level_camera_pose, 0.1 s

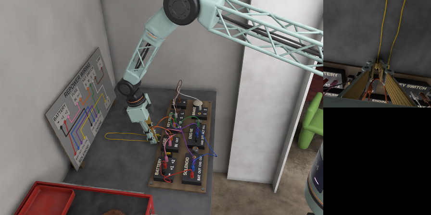R -101 1000 1042, 24 97 -4, 15 0 99, 13. Base. Camera 1027, -3 61 79, 100 6 0
R475750510524597496515500599013 B500500500

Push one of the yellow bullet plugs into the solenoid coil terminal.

R469745511524597496515500599007
